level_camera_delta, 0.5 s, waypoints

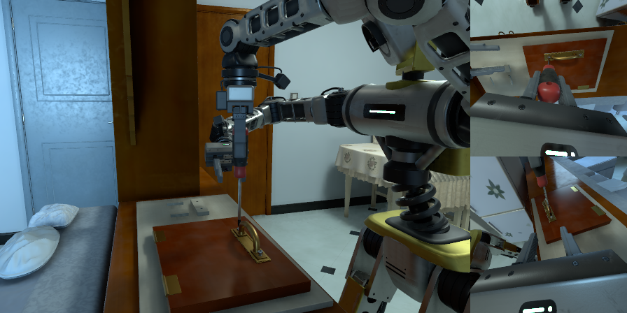R -8 184 762, 16 41 -90, -98 0 -17, 45. L 9 97 625, 0 100 0, 0 0 -100, 33. Base. Camera 298, 0 17 98, 100 0 0

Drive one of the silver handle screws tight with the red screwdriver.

R500500500500500500500 L498500499500371501467 B500500500
